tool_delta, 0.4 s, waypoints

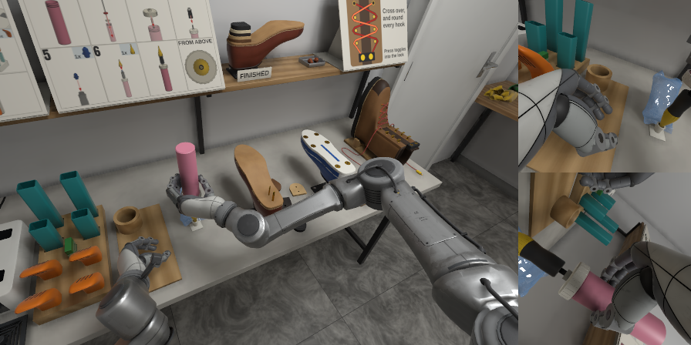R -154 517 518, -35 -2 94, -94 0 -35, 40, tips 14 20 134, 25 76 135, 6 76 135, -11 76 131. L -222 649 389, 36 66 66, 88 0 -48, 30, tips 15 -28 134, 25 -74 135, 7 -74 135, -11 -44 72. Base. Camera 713, 5 67 74, 100 -7 0

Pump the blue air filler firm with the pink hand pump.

R455500500500500500485t500533490i498483495m499490496r500495499 L500500500t500500500m500500500r500500500 B500500500
